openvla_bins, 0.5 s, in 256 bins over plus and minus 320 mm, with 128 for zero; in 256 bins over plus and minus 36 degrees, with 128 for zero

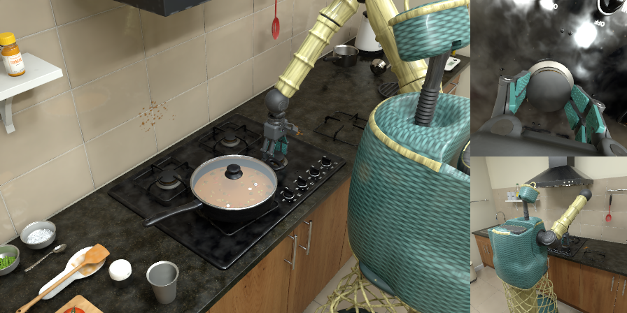R 151 -9 1832, 1 82 58, -65 45 -61, 75. Base. Camera 1098, -1 -81 -58

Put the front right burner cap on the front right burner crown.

128 131 130 128 128 128 149 128 128 128
